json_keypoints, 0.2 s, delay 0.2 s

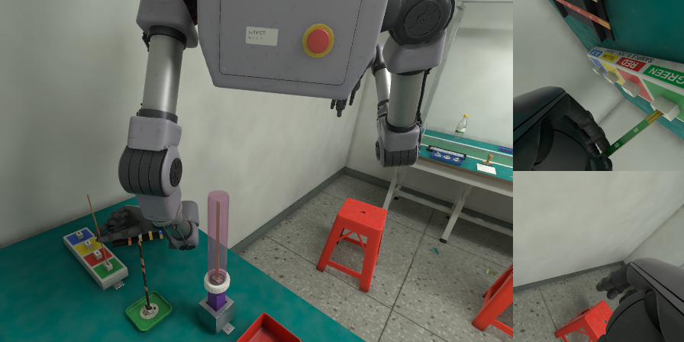R 479 -200 415, 0 0 -100, 100 0 0, 96, tips 15 -12 123, 26 105 124, 5 106 125, -16 106 122, -40 102 103. L -39 427 126, -81 59 -1, -58 -79 20, 4, tips 14 -37 124, 21 -57 125, 5 -56 125, -12 -43 56, -28 -41 50. Base. Camera -568 -18 643, 89 8 -44, 13 -99 8
{"right": {"points": [478.8, -200.5, 535.5, 420.8, -200.3, 415.5, 536.8, -200.1, 415.5], "thumb": [15.0, -12.0, 123.1], "index": [25.9, 105.4, 124.4], "middle": [5.0, 106.3, 125.3], "ring": [-16.1, 106.2, 121.7], "little": [-39.7, 102.0, 103.2]}, "left": {"points": [58.7, 356.8, 127.1, -45.5, 417.5, 128.5, -31.6, 436.8, 123.8], "thumb": [14.5, -37.2, 124.2], "index": [21.3, -56.8, 124.9], "middle": [5.0, -56.1, 124.9], "ring": [-11.8, -43.1, 56.1], "little": [-27.8, -40.6, 50.4]}, "base": [0.0, 0.0, 0.000]}

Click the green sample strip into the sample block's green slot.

{"right": {"points": [478.8, -200.4, 535.5, 420.8, -200.2, 415.5, 536.8, -200.0, 415.5]}, "left": {"points": [52.1, 347.1, 120.6, -50.9, 409.5, 121.5, -39.2, 425.6, 119.4], "thumb": [20.5, -74.3, 104.1], "index": [19.3, -37.2, 116.0], "middle": [5.0, -38.0, 114.9], "ring": [-11.8, -42.5, 56.2], "little": [-27.9, -39.6, 51.4]}, "base": [-0.1, -0.1, 0.000]}
